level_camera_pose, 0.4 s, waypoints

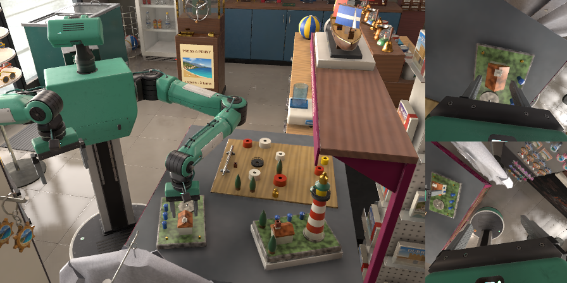R -440 613 829, 1 100 0, -82 1 -58, 110. L -114 859 911, 1 100 0, -100 1 -6, 64. Base. Camera 954, -1 53 85, 100 2 0
R390653457501600500418501442110 L471715478501600500400501494064 B500500500

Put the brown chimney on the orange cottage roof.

L478707491501600500403501475031
